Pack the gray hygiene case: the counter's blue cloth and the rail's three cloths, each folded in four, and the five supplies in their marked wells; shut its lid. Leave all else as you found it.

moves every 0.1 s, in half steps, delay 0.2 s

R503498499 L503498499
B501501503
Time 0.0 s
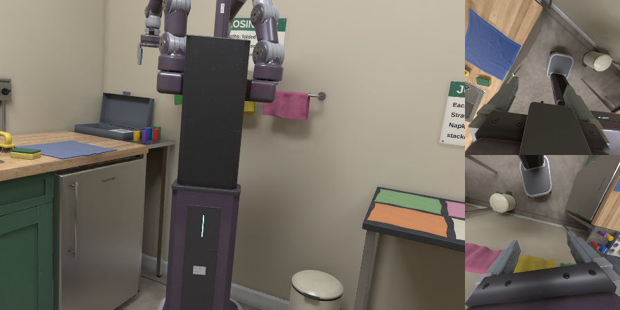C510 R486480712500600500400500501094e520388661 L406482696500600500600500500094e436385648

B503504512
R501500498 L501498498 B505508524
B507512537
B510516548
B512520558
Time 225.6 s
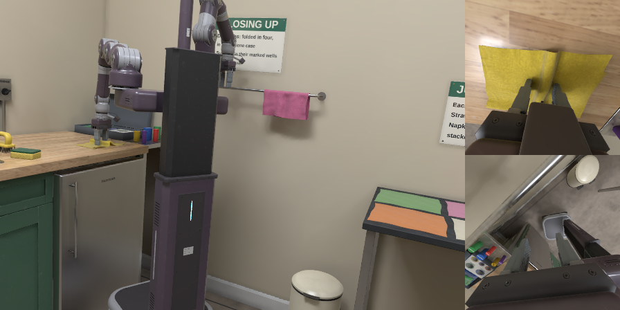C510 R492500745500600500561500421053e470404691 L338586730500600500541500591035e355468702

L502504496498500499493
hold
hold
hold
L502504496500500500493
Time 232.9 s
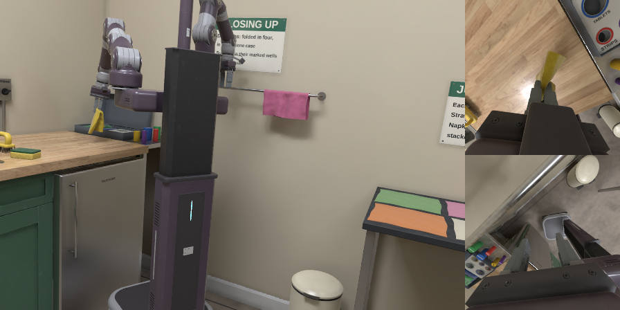C510 R492500745500600500561500421053e470404691 L324546748478597508594519527009e362445696

L485488524497534514500
L485486524496532516500
L487486525496530516500
L487488525495530518500
L485490524493530517500
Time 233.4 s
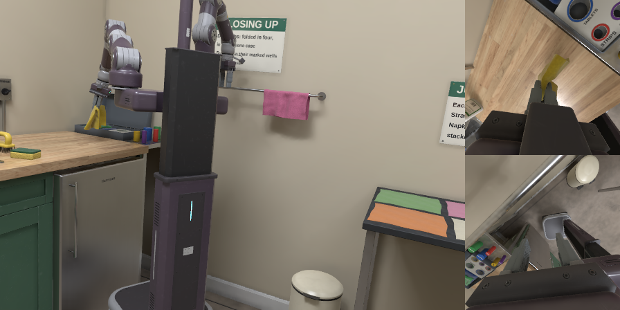C510 R492500745500600500561500421053e470404691 L320543755469594513595531499009e363447698

L485490524493530517500
L487490525494532515500
L488490523496530516500
L490492520497524514500
L494496512497518510500
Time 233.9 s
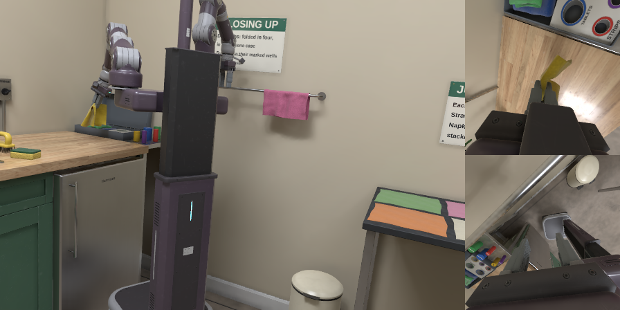C510 R492500745500600500561500421053e470404691 L317541762460590517585544471009e364450700

L497496505
hold
hold
hold
hold
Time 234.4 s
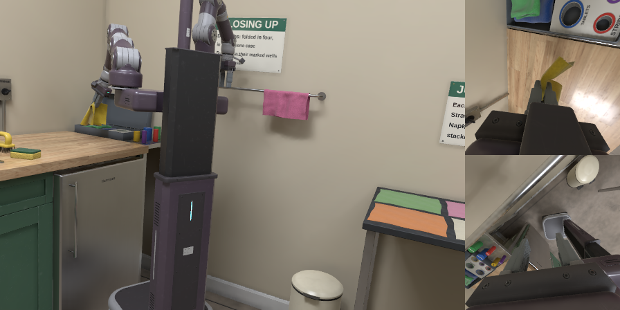C510 R492500745500600500561500421053e470404691 L316540764458588519581547464009e365451701

hold
L497498494 B500500499
L494498490 B500500497
L489498486500498500500 B500500494
L485500481500496500500 B500499491
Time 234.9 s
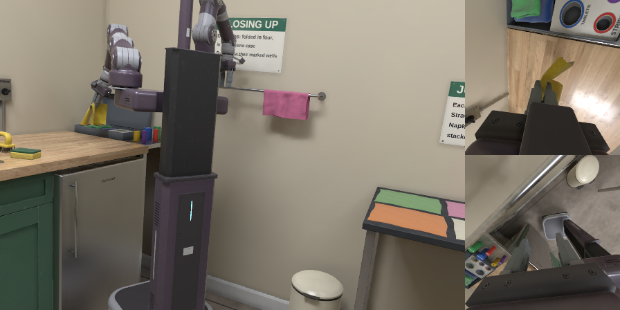C510 R493500745500600500561500421053e470404691 L315540764458588520581547464009e364450701

L481500476500496500500 B500499489
L478498473499494502500 B500499486
L475496466499492502500 B500499484
L470496462500492500500 B500499482
L467498460500492500500 B499498480
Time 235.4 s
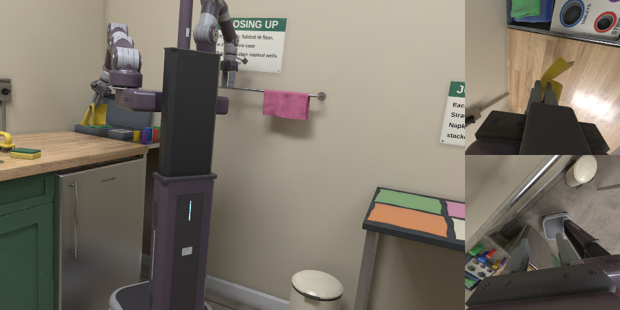C510 R497500742500600500557500418053e472404690 L315540764457588519580547464009e364449702

L463498458500492500500 B499498478
L464498456500490500500 B500498477
L463498454500490500500 B500499477
L461498453500490500500 B500499476
L460498452500490500500 B500498476
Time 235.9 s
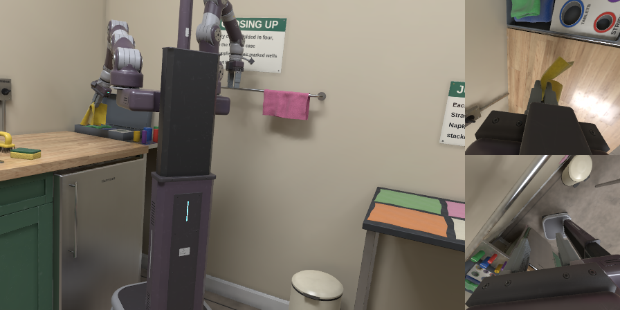C510 R505500738500600500551500414053e476404688 L315540764457588519581547464009e364446704

L460498452500490500500 B500498476
L462498456499490502500 B499498476
L464498456499490502500 B499499477
L465498455500492500500 B500499478
L467496460500492500500 B500499480
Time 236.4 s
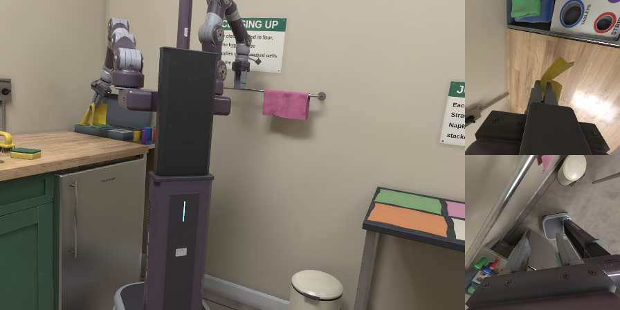C510 R513500733500600500543500410053e480404685 L316541764457588519580547464009e364443707

L469498464500492500500 B500498481
L472500467500492500500 B500499483
L476498472500494500500 B500499485
L481498476500496500500 B500499488
L484498478500496500500 B500499490
